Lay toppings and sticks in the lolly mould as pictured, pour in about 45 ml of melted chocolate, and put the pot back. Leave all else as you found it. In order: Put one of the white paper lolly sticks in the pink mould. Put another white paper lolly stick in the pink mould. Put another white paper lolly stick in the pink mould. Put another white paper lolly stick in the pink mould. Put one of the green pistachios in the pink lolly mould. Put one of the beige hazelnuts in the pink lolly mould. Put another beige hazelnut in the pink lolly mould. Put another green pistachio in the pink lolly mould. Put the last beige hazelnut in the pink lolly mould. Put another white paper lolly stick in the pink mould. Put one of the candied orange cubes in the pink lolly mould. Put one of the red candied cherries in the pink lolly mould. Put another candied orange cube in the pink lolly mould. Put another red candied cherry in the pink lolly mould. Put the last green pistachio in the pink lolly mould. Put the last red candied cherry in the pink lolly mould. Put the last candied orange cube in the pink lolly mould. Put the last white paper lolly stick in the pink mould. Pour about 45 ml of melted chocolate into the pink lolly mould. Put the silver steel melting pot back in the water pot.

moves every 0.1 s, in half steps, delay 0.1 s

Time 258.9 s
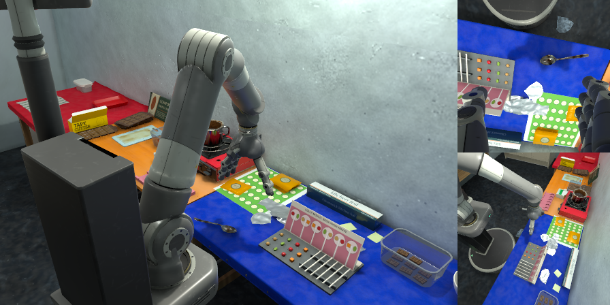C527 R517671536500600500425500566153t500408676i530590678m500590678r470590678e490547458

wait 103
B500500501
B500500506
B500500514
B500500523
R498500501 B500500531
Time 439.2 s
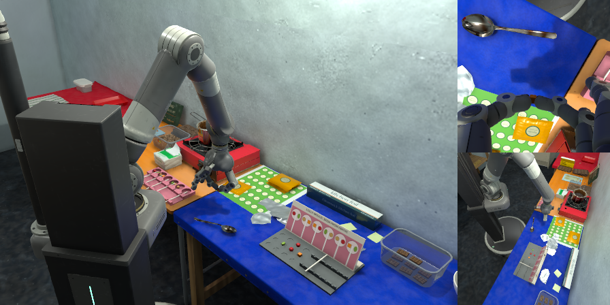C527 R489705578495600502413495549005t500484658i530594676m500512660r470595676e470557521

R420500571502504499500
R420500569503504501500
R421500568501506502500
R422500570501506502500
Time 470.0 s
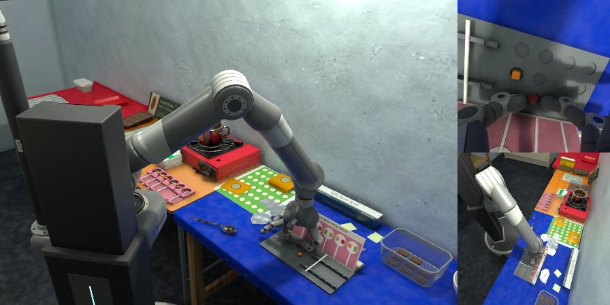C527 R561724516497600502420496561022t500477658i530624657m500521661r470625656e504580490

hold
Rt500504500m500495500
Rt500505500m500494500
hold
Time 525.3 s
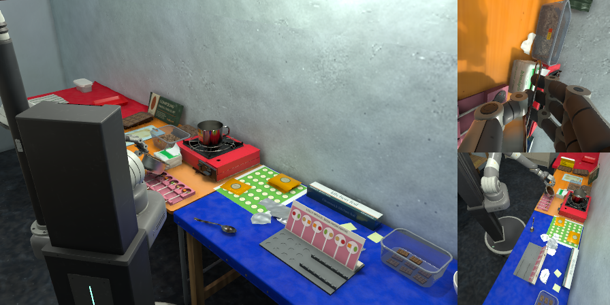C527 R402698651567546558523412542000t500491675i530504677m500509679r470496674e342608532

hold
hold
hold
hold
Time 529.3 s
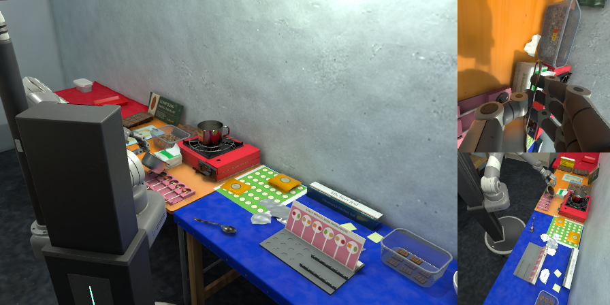C527 R404697653563557553534418547000t500491675i530503677m500509679r470496674e350598539

R491502491509500487500
R495500494506500490500
hold
hold
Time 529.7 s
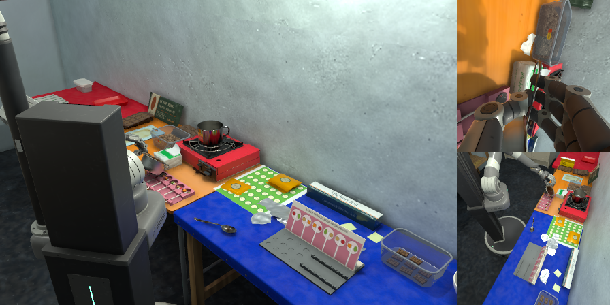C527 R402698652567548556527413541000t500491675i530503677m500509679r470496674e343607534

hold
hold
hold
hold
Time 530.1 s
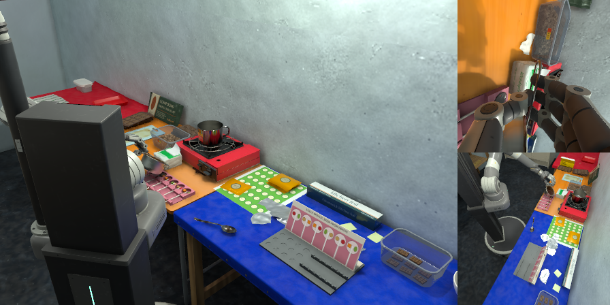C527 R402698652568547557526413541000t500491675i530503677m500509679r470496674e343607533

R501500497
R508500489
R517498481
R526498470
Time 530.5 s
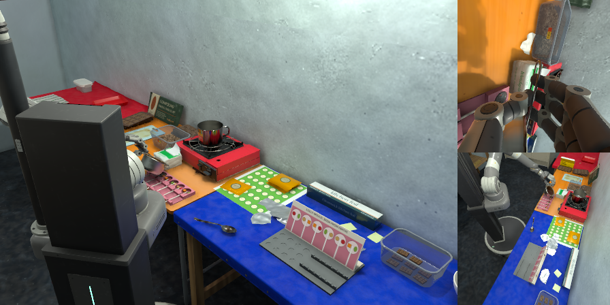C527 R403698651568547556526413541000t500491675i530503677m500509679r470496674e343607533

R531500463
R529498467
R521498475
R511500486
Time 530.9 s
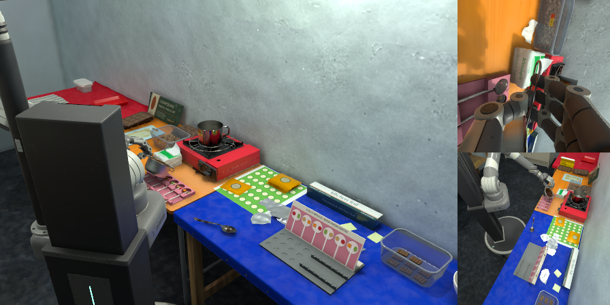C527 R409698644568547557526413541000t500491675i530503677m500509679r470496674e341606528

hold
hold
hold
hold
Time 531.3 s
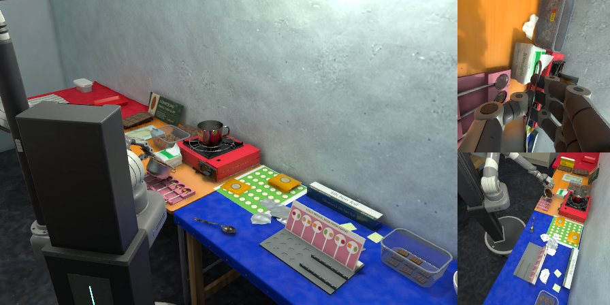C527 R410698642568547557526413541000t500491675i530503677m500509679r470496674e340606527

hold
hold
hold
hold
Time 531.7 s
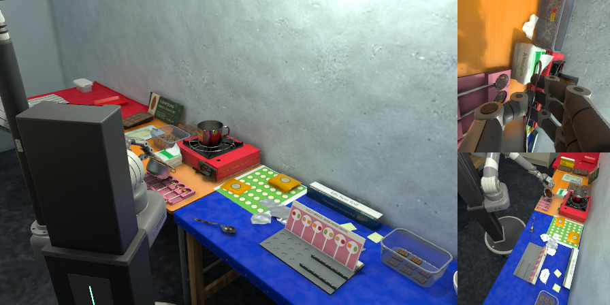C527 R410698642568547557526413541000t500491675i530503677m500509679r470496674e341606528

hold
hold
hold
hold
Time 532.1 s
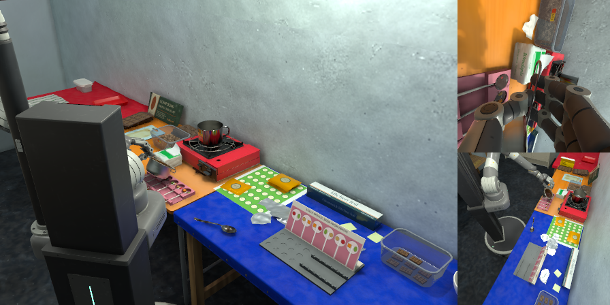C527 R410698642568547557526413541000t500491675i530503677m500509679r470496674e341606528

hold
hold
hold
hold
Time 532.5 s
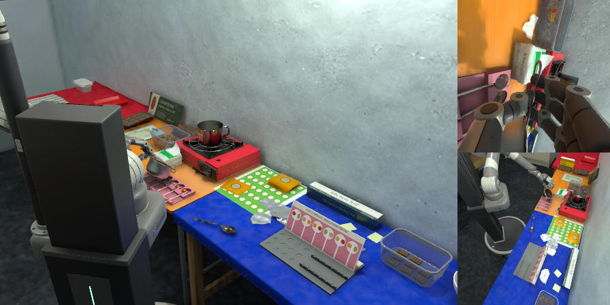C527 R410698642568547557526413541000t500491675i530503677m500509679r470496674e341606528

hold
hold
hold
hold
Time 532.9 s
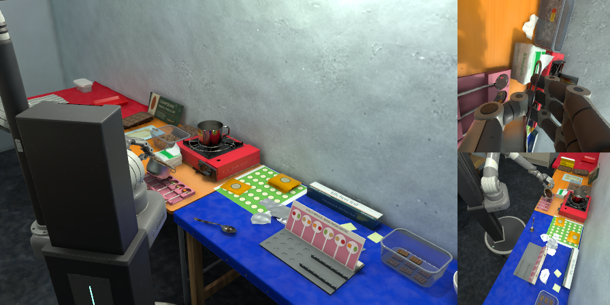C527 R410698642568547557526413541000t500491675i530503677m500509679r470496674e341606528

hold
hold
hold
hold
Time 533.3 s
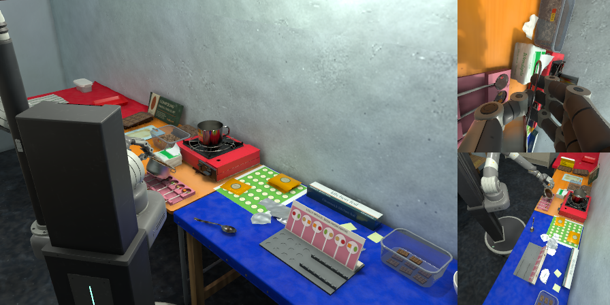C527 R410698642568547557526413541000t500491675i530503677m500509679r470496674e341606528

hold
hold
hold
hold
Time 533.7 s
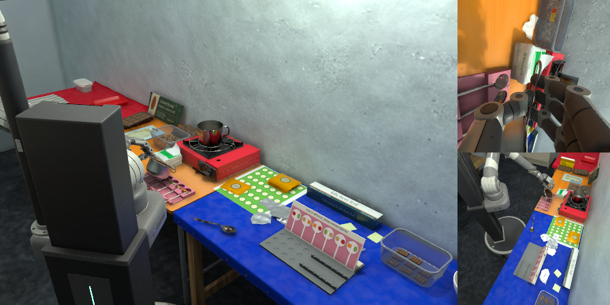C527 R410698642568547557526413541000t500491675i530503677m500509679r470496674e341606528

hold
hold
hold
hold
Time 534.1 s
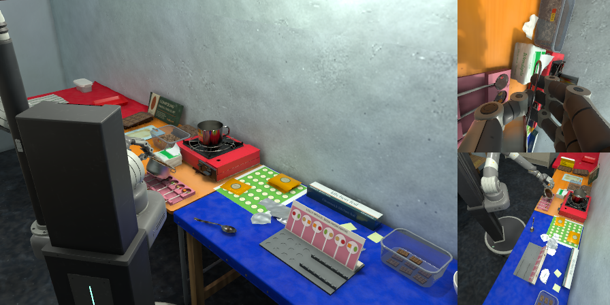C527 R410698642568547557526413541000t500491675i530503677m500509679r470496674e341606528

hold
hold
hold
hold
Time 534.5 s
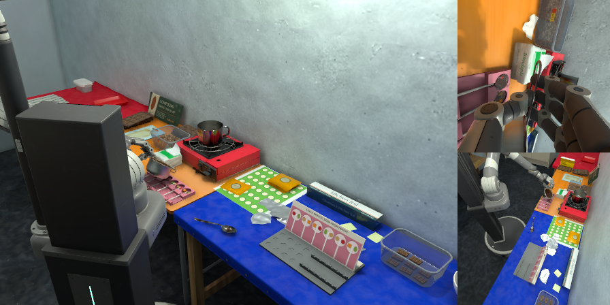C527 R410698642568547557526413541000t500491675i530503677m500509679r470496674e341606528

R500498500498500501500
R503496505495500504500
R507496510494500510500
R509496514490500511500
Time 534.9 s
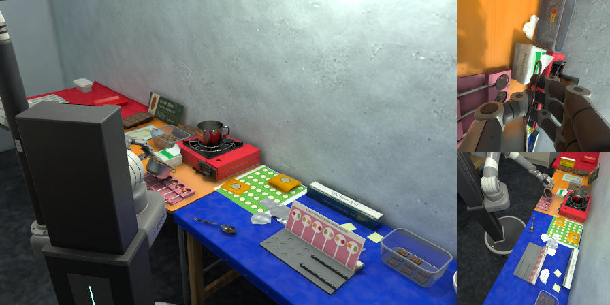C527 R410698643567549556528413542000t500491675i530503677m500509679r470496674e342604529

R508496512486500513500
R509496509486500513500
R510496506488500512500
R507496506489500510500
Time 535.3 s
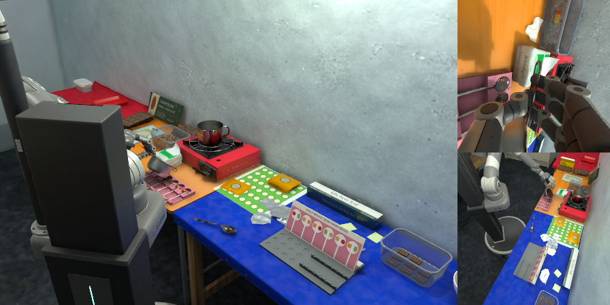C527 R412697645562559552536420548000t500491675i530503677m500509679r470496674e351593536

R504496505493500508500
R504496503495500504500
R500498500
hold
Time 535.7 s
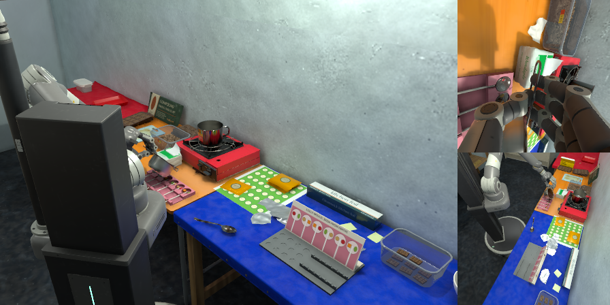C527 R413697646558565549541425552000t500491675i530503677m500509679r470496674e357587539

hold
hold
hold
hold
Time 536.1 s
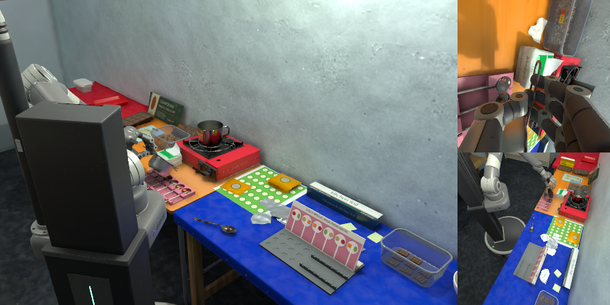C527 R413697646558565549541425552000t500491675i530503677m500509679r470496674e358587539

hold
hold
hold
hold
